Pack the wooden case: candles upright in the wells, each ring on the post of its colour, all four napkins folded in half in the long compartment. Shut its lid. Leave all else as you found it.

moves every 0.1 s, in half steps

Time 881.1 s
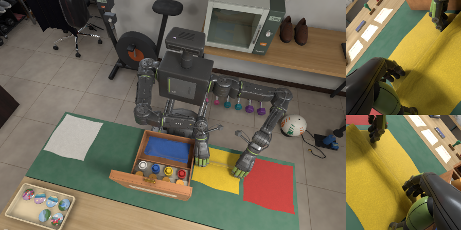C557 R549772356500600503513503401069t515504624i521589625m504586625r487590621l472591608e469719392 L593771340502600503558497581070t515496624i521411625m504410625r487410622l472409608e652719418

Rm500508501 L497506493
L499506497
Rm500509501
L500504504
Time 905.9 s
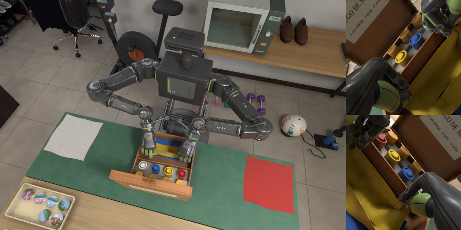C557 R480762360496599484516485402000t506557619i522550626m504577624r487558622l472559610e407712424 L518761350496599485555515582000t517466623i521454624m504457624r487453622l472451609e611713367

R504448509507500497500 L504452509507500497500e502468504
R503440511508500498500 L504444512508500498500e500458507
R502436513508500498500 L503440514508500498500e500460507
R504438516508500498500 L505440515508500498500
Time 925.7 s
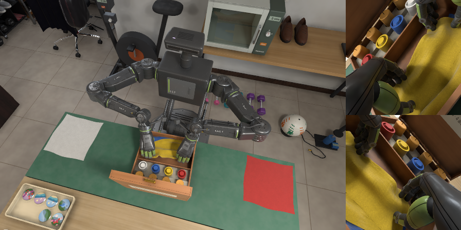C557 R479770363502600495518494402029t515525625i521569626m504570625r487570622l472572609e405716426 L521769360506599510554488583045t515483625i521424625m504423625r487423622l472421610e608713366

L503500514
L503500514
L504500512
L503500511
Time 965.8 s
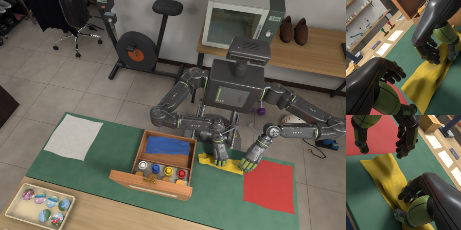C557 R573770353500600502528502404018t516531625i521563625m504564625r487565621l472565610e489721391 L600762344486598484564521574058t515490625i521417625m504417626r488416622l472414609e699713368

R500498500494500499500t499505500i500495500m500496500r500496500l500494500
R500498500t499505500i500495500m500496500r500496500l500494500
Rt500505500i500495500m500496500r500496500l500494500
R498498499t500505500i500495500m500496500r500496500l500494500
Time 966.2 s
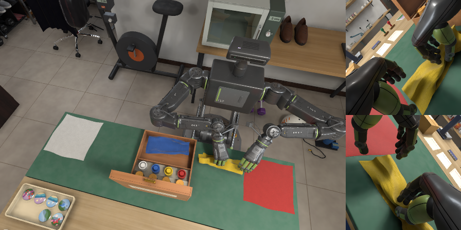C557 R573770352500600500528500404007t515536625i521557626m504560625r487560621l472558610e489722391 L600762344486598484564521574058t515490625i521417625m504417626r488416622l472414609e699713368

Rt500505500i500494500m500495500r500496500l500494500
Rt500506500i500494500m500495500r500496500l500494500
R499498502t500507499i500494499m500495500r500496500l500494499
Rt500507499i500493498m500495500r500495500
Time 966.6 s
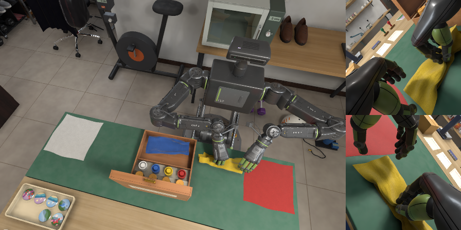C557 R573770352500600500528500404000t515539626i521553626m504555626r487556621l472551610e489722391 L600762344486598484564521574058t515490625i521417625m504417626r488416622l472414609e699713368

Rt500505499m500494500r500495500
Rt500503499i500497499m500494499r500495500
Ri499497499m500493499r500495500
Rt501517494i498491497m500496497
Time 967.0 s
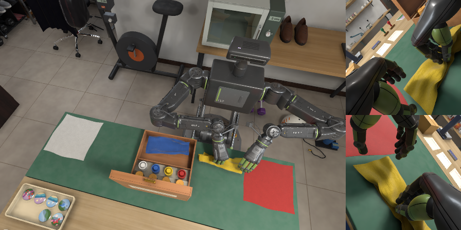C557 R573770352500600500528500404000t515539626i521553626m504550627r487549621l472549609e489722391 L600762344486598484564521574058t515490625i521417625m504417626r488416622l472414609e699713368

Rt502529487i498484493m501493495
Rt504539481i498478490m501491494
hold
hold
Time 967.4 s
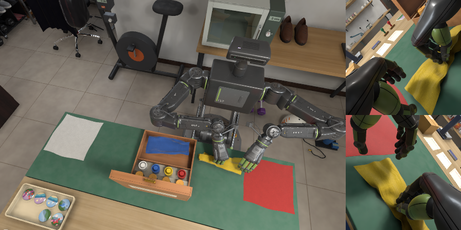C557 R573770352500600500528500404000t515542625i521554627m503551626r487547621l472549609e489722391 L600762344486598484564521574058t515490625i521417625m504417626r488416622l472414609e699713368

R499490502
R497482501
R496474500
R496472500
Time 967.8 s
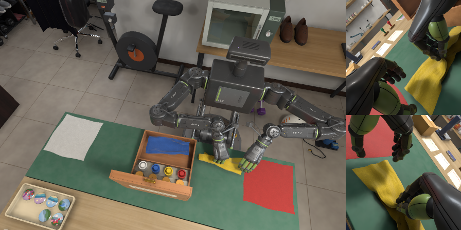C557 R572767352500600500528500404000t515543625i521554627m503551626r487547621l472549609e489720391 L600762344486598484564521574058t515490625i521417625m504417626r488416622l472414609e699713368

R495472497
R493472496500498500500
R491470495
R491472495500498500500
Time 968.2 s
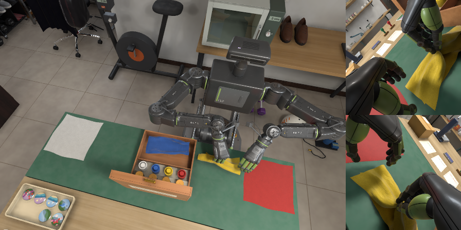C557 R571761350500600500529500404000t515543625i521554627m503551626r487547621l472549609e488717392 L600762344486598484564521574058t515490625i521417625m504417626r488416622l472414609e699713368

R492472493500496500500e494478506
R494474494
R493478496500498500500
R495484497
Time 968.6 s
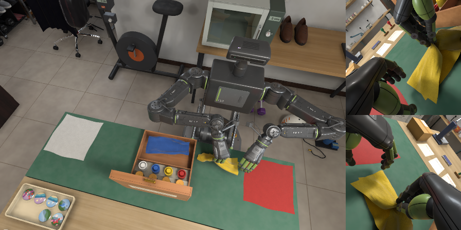C557 R570756349500600500531500405000t515543625i521554627m503551626r487547621l472549609e487713393 L600762344486598484564521574058t515490625i521417625m504417626r488416622l472414609e699713368

R496490500
hold
hold
hold
R498482499 L507490497506498506500
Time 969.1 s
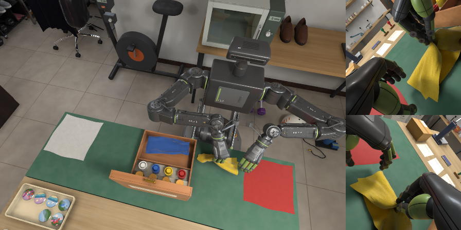C557 R569756349500600500531500405000t515543625i521554627m503551626r487547621l472549609e487713393 L600762344486598484564521574058t515490625i521417625m504417626r488416622l472414609e699713368

R497466493500502500500 L516482493514498511500
R495452490 L522476490518498516500
R495446490500504500500 L523472488522498518500
R494442487 L524472487523496521500
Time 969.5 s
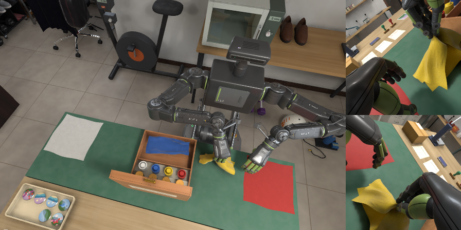C557 R568747346500600500529500404000t515543625i521554627m503551626r487547621l472549609e488708393 L603758342476597497561518578058t515490625i521417625m504417626r488416622l472414609e706713375

R492444486500504500500 L524472487524496522500
R492444486500504500500 L518476485523496521500
R492444486500504500500 L511478486523496521500
R490442485498504499500 L504482486521496522500
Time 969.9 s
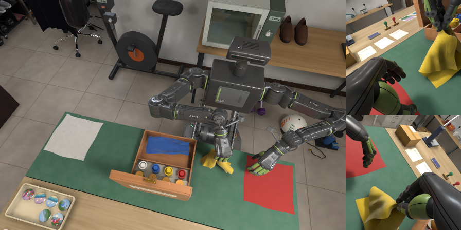C557 R567735343500600500527500404000t515543625i521554627m503551626r487547621l472549609e489703393 L607753339460591512556513582058t515490625i521417625m504417626r488416622l472414609e711714382

R490444485498504499500e507468504 L499484486521494522500
R490446485500504500500 L499486486520494521500
R492450486500504500500 L498486487518496520500
R495458490 L499488490514496516500
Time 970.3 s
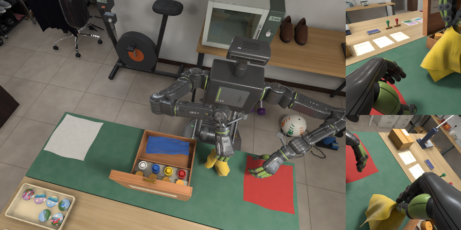C557 R566724339500600500524500403000t515543625i521554627m503551626r487547621l472549609e491696393 L607749336445580523550509586058t515490625i521417625m504417626r488416622l472414609e712715383

R494470494 L499492495510498511500
R497484498 L498494499506500506500
hold
R499498502 L499498502
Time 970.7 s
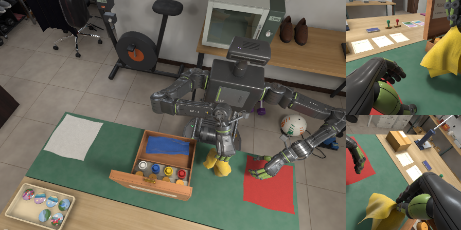C557 R565720338500600500523500403000t515543625i521554627m503551626r487547621l472549609e492695393 L607748335441576527549507587058t515490625i521417625m504417626r488416622l472414609e712716383

hold
hold
hold
hold
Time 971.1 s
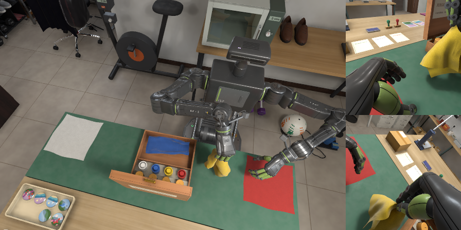C557 R565720337500600500523500403000t515543625i521554627m503551626r487547621l472549609e492695393 L607748335441576527549507587058t515490625i521417625m504417626r488416622l472414609e712716383

L500498504
hold
hold
hold
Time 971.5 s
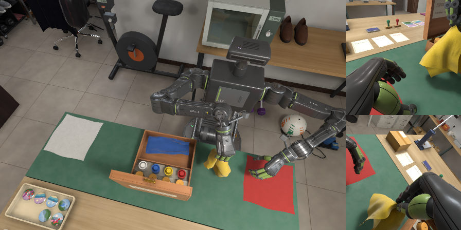C557 R565720337500600500523500403000t515543625i521554627m503551626r487547621l472549609e492695393 L607748335441576527549507587058t515490625i521417625m504417626r488416622l472414609e712716383

hold
hold
hold
hold
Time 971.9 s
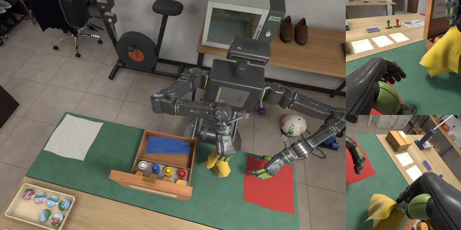C557 R565720337500600500523500403000t515543625i521554627m503551626r487547621l472549609e492695393 L607748335441576527549507587058t515490625i521417625m504417626r488416622l472414609e712716383

hold
hold
hold
hold
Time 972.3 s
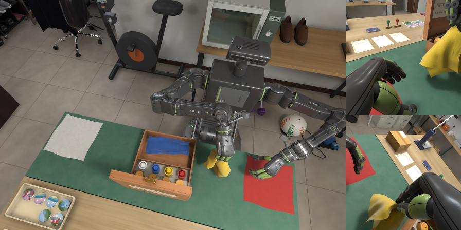C557 R565720337500600500523500403000t515543625i521554627m503551626r487547621l472549609e492695393 L607748335441576527549507587058t515490625i521417625m504417626r488416622l472414609e712716383

hold
hold
hold
hold
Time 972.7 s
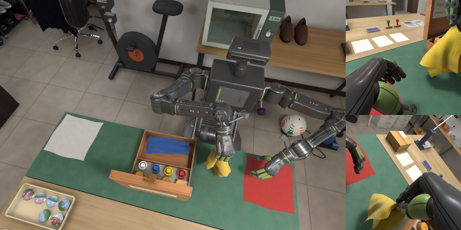C557 R565720337500600500523500403000t515543625i521554627m503551626r487547621l472549609e492695393 L607748335441576527549507587058t515490625i521417625m504417626r488416622l472414609e712716383

hold
R497498501500508500500 L495496501501496503500t500495500i500505500m500505500r500505500l500505500
R497498501500516500500 L492494502501492505500
R498496499500522500500 L490492501503488507500i500505500m500505500r500505500l500504500
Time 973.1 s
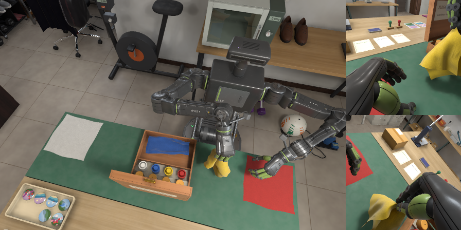C557 R565720337500600500516500401000t515543625i521554627m503551626r487547621l472549609e493694393 L606748335438574525546508589050t515486625i521422625m504421626r488420622l472419609e712716384

R497498498500526500500 L487490499503486507500t500496500i500505500m500505500r500505500l500504500
R496498495498530499500 L484490500503484507500t500496500l500504500
R496498495498532499500 L483490501502484508500t500496500m500503500
R497496498500532500500 L483490501502484508500t500496499i500502500
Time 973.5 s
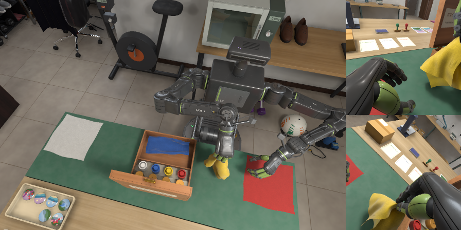C557 R564720336501600500493500400000t515543625i521554627m503551626r487547621l472549609e496692391 L602746334431570519535508593041t515482625i521426625m504425626r488424622l472423609e712716383

R497498498500532500500 L483492501504484509500t500490498i500505499m500504499
R498498496500530500500 L483490501504484509500t500499500i501500500m500500499
R496498495500530500500e525480494 L483490501504484509500m500499500e495494492
R496498495500532500500 L484490500504484509500i500497501
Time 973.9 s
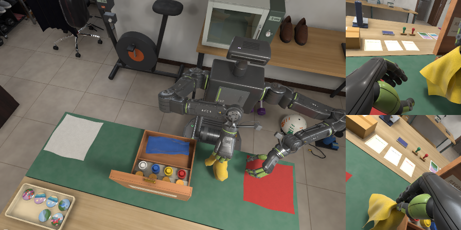C557 R564720334501600500471500404000t515543625i521554627m503551626r487547621l472549609e501688390 L599744333425565513523507597038t515479624i521427625m504426625r488425622l472423609e711715382

R496498495500532500500 L483490501504484509500
R498498496500532500500e528478496 L483492501505484508500
R498498496499532502500e528466503 L483490501504484509500t500501500
R497496498499532502500e531462507 L486490501504484509500
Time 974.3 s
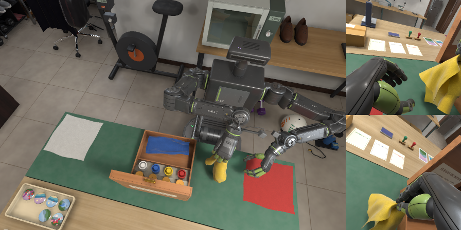C557 R564720333500600500448500414000t515544625i521554627m503551626r487547621l472549609e507683389 L595742333420559505511506599040t515480624i521426626m504425625r488425622l472423609e709716379

R498496496500530500500e531466507 L486490501502484508500
R496498495500530500500e532468505 L483490501502484508500
R496498495500532500500e535470505 L481490500504484509500
R498498496500530500500 L483490501505484508500
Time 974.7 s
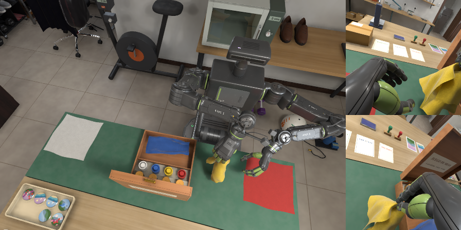C557 R563720332500600500430500429000t515544625i521555627m503551626r487547621l472549609e514676390 L592740332416554497499503600040t515481624i521426626m504425625r488425622l472423609e706717375

R497498498500528500500e531482503 L486490501503484507500
R497498498498524499500e529478506 L486492501503488507500
R497496498498520499500 L487494502503490507500
R498496499500516500500 L491494504501492505500
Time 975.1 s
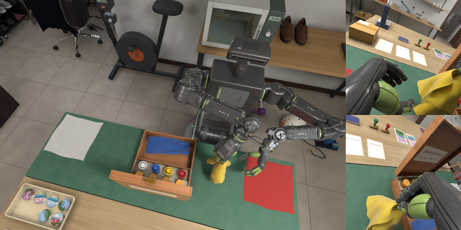C557 R563720331500600500419500441000t514545624i521554627m503551626r487547621l472549609e520673391 L589739332414550490489501599040t515481624i521426626m504425625r488425622l472423609e703718371

R498498499500512500500 L492494502501494503500
R499498502500508500500
L497496501500498500500
hold
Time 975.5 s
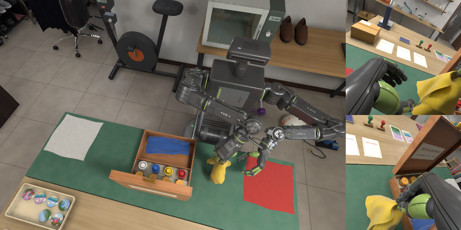C557 R563720330500600500416500446000t514545624i521554627m503551626r487547621l472549609e521673390 L588739332414549488487500599040t515481624i521426626m504425625r488425622l472423609e702719370

hold
hold
hold
L492506505t500497500i500503500m500501500r500505500l500504500
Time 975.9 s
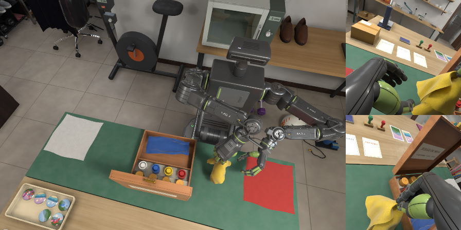C557 R563720330500600500416500445000t514545624i521554627m503551626r487547621l472549609e521673390 L588739332414549488487500599040t515481624i521426626m504425625r488425622l472423609e702719370

L484512507t501486497i500508498m500504499
L478516505t500495499i500503499m500502499
L476518504t501485497i500508499m500505499r500501500
L477520503t500501501i500500501m500500501
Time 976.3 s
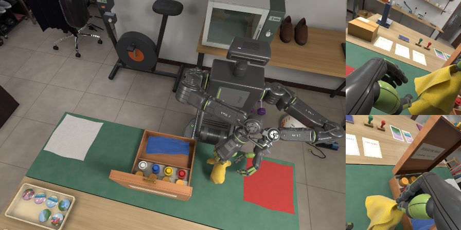C557 R563720330500600500416500445000t514545624i521554627m503551626r487547621l472549609e521673390 L584743332414549489487500599022t516468622i521433625m504430624r488429622l472427609e698721367

L476518502t500491498i500505499m500503500e481508481
L476518502t499509502i500496501m500500501e476506481
L476516502
L478514501
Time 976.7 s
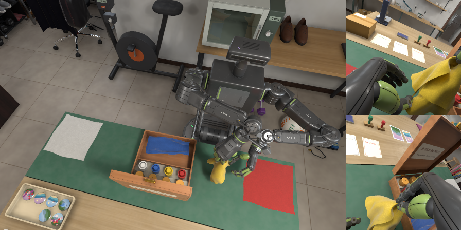C557 R563720330500600500416500445000t514545624i521554627m503551626r487547621l472549609e521673390 L579747332414549489487500599029t515474624i521431626m504430625r488429622l472427609e693723363

L483508501
L492504502
Lt500501500
hold
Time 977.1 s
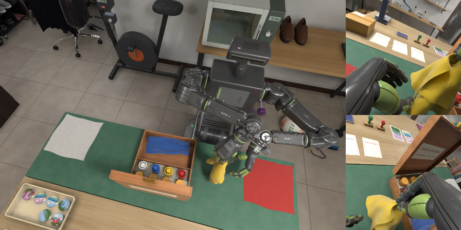C557 R563720330500600500416500445000t514545624i521554627m503551626r487547621l472549609e522673390 L578748332414549489487500599031t515476624i521430626m504430626r488429622l472427609e691724361

hold
hold
hold
hold
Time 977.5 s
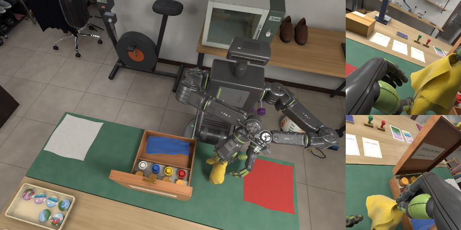C557 R563720330500600500416500445000t514545624i521554627m503551626r487547621l472549609e522673390 L578748332414549489487500599032t515477624i521430626m504430626r488429622l472427609e691724361

hold
L498498508
L497500512
L495502516
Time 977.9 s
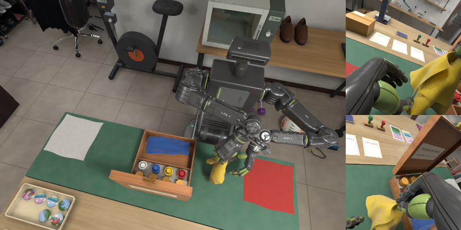C557 R563720330500600500416500445000t514545624i521554627m503551626r487547621l472549609e522673390 L577748333414549489487500599032t515477624i521430626m504430626r488429622l472427609e691725361

L492504514
L486506508
L485506502
L485506498
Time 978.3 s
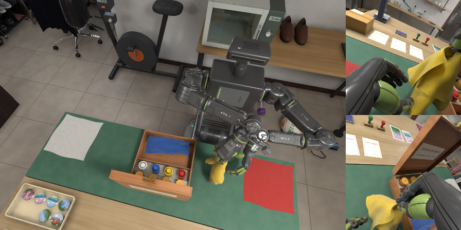C557 R563720330500600500416500445000t514545624i521554627m503551626r487547621l472549609e522673390 L575750335414549489487500599032t515477624i521430626m504430626r488429622l472427609e688726359

L486506496
L489504495
L491502495
L495500497
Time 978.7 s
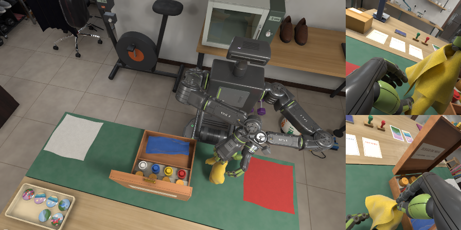C557 R563720330500600500416500445000t514545624i521554627m503551626r487547621l472549609e522673390 L573751333414549489487500599032t515477624i521430626m504430626r488429622l472427609e686727358

hold
L499498502
hold
hold
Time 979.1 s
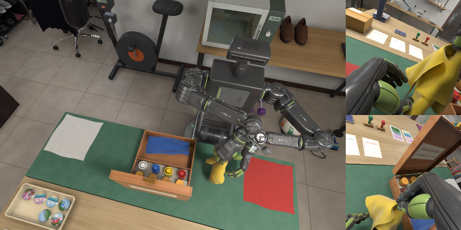C557 R563720330500600500416500445000t514545624i521554627m503551626r487547621l472549609e522673390 L573751333414549489487500599032t515477624i521430626m504430626r488429622l472427609e686727358

hold
hold
hold
hold
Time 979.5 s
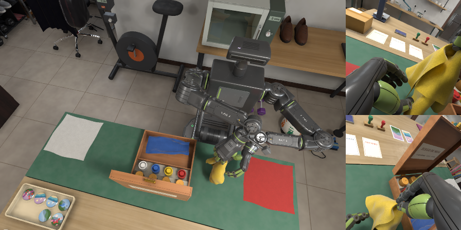C557 R563720330500600500416500445000t514545624i521554627m503551626r487547621l472549609e522673390 L573751333414549489487500599032t515477624i521430626m504430626r488429622l472427609e686727358

hold
hold
hold
hold
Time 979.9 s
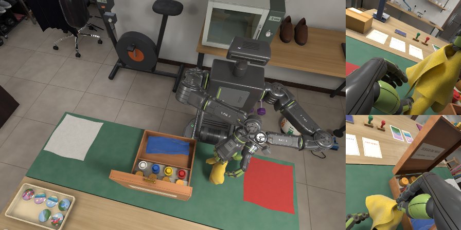C557 R563720330500600500416500445000t514545624i521554627m503551626r487547621l472549609e522673390 L573751333414549489487500599032t515477624i521430626m504430626r488429622l472427609e686727358

hold
hold
L496494500
L494490499
L494486499
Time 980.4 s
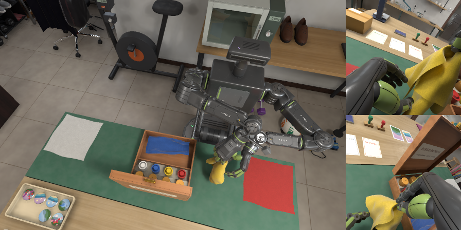C557 R563720330500600500416500445000t514545624i521554627m503551626r487547621l472549609e522673390 L572751332414549489487500599032t515477624i521430626m504430626r488429622l472427609e686727358

L494486499
hold
L496496502
hold
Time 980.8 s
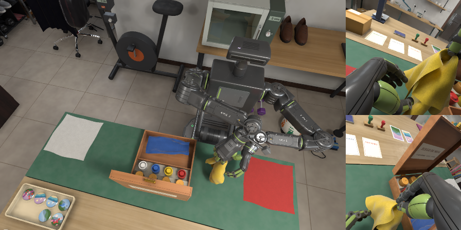C557 R563720330500600500416500445000t514545624i521554627m503551626r487547621l472549609e522673390 L571749332414549489487500599032t515477624i521430626m504430626r488429622l472427609e685726357

hold
Lt500498500i500503500m500503500r500503500l500502500
L498496503t500495500i500506500m500506500r500505500l500505500
L497496505i500506500r500505500l500505500e497494498
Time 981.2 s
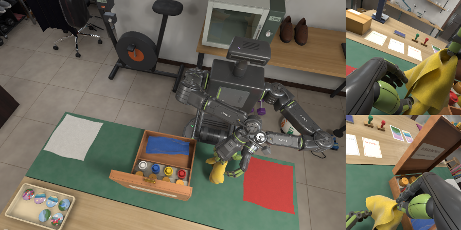C557 R563720330500600500416500445000t514545624i521554627m503551626r487547621l472549609e522673390 L571749332414549489487500599027t515475624i521433626m504432626r488432622l472429609e685726357

L498496508t500496500i500506500m500506500r500505500l500505500e501494498
Lt500496500i500506500m500506500r500505500l500506500e500498500
L499498506t500496500i500506500m500506500r500505500l500506500
L499498506t500496500i500507499m500506499r500505500l500506500
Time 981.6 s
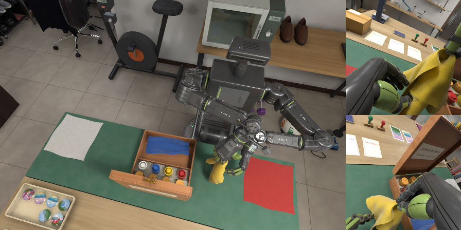C557 R563720330500600500416500445000t514545624i521554627m503551626r487547621l472549609e522673390 L571749333414549488487500599014t515469624i521440626m504440626r488438622l472436609e684725357

L498500508t500496500i500507499m500506499r500505500l500506500
Lt500496500i500506500m500505500r500505500l501506500
L499498506t500496500i500504500m500504500r500505500l501506500
Lt500496500i500505500m500505500r500505500l500506500
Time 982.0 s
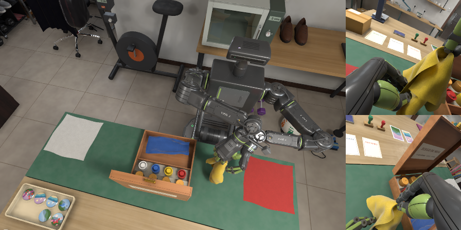C557 R563720330500600500416500445000t514545624i521554627m503551626r487547621l472549609e522673390 L571749334414549489487500599003t515465624i521448626m504446625r488444622l473444610e684726357

Lt500495500i500505499m500505500r500505500l500506500
Lt500495500i500505499m500505500r500506500l500506500
Lt500494500m500504500r500506500
Li500502499m500502499
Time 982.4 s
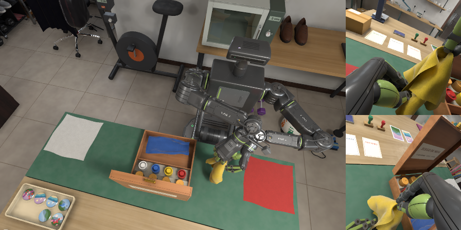C557 R563720330500600500416500445000t514545624i521554627m503551626r487547621l472549609e521673390 L571749334414549489487500599000t515463626i521450626m504450627r488451622l472451610e684726357

Lt501484494i499509497m500506497
Lt503471487i498515493m501510495
Lt504463481i497520491m502512494
hold
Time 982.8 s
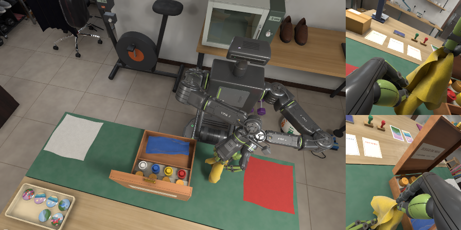C557 R563720330500600500416500445000t514545624i521554627m503551626r487547621l472549609e521673390 L571749334414549489487500599000t514457624i522450626m504457623r488453622l472452610e684726357

L499498502
hold
hold
hold
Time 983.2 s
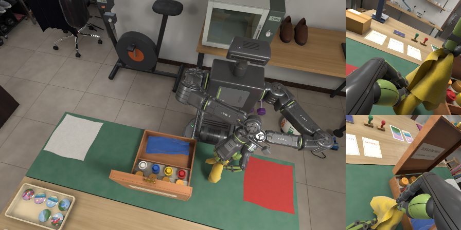C557 R563720330500600500416500445000t514545624i521554627m503551626r487547621l472549609e521673390 L571749334414549489487500599000t514456623i522450626m504457623r488453622l472452610e684726357

hold
hold
hold
hold
hold
